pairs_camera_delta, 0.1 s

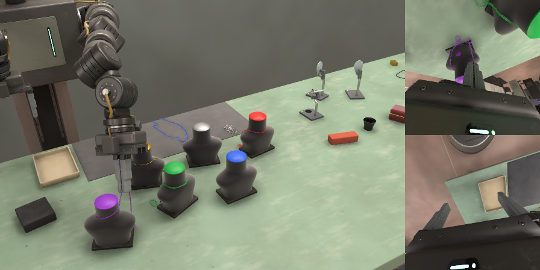R -519 -49 1116, 4 85 53, 92 -24 32, 110. L -173 115 912, 8 100 3, 87 -5 -48, 1. Camera 684, -3 -85 -53

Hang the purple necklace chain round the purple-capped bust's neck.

R: position x=+1 y=+0 z=+0 | L: position x=-2 y=-2 z=+3 rotation rx=+1.5 ry=-1.8 rz=+0.0 grip=+8
